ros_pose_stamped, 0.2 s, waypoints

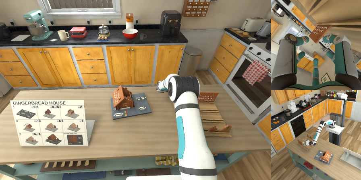R 715 -260 996, 8 -95 -31, 99 3 17, 73, tips 0 -44 147, 42 -14 146, 27 36 147, -26 36 147, -43 -14 146. Base. Camera 27 184 1674, 73 -2 -68, -3 -100 0
pose: {position: {x: 0.7151, y: -0.2603, z: 0.9958}, orientation: {x: 0.599, y: 0.546, z: -0.356, w: 0.466}}
gripper: {position: 0.0733}
thumb: {thumb_x: 0.0000, thumb_y: -0.0443, thumb_z: 0.1466}
index: {index_x: 0.0425, index_y: -0.0136, index_z: 0.1464}
middle: {middle_x: 0.0265, middle_y: 0.0361, middle_z: 0.1466}
ring: {ring_x: -0.0265, ring_y: 0.0362, ring_z: 0.1466}
little: {little_x: -0.0426, little_y: -0.0137, little_z: 0.1465}
base: {forward: 0.0000, left: 0.0000, turn_left: 0.000}

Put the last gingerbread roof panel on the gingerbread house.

pose: {position: {x: 0.7215, y: -0.2820, z: 0.9723}, orientation: {x: 0.544, y: 0.572, z: -0.384, w: 0.479}}
gripper: {position: 0.0732}
thumb: {thumb_x: 0.0000, thumb_y: -0.0445, thumb_z: 0.1466}
index: {index_x: 0.0426, index_y: -0.0135, index_z: 0.1464}
middle: {middle_x: 0.0268, middle_y: 0.0362, middle_z: 0.1469}
ring: {ring_x: -0.0261, ring_y: 0.0361, ring_z: 0.1464}
little: {little_x: -0.0433, little_y: -0.0137, little_z: 0.1468}
base: {forward: 0.0000, left: -0.0001, turn_left: 0.000}
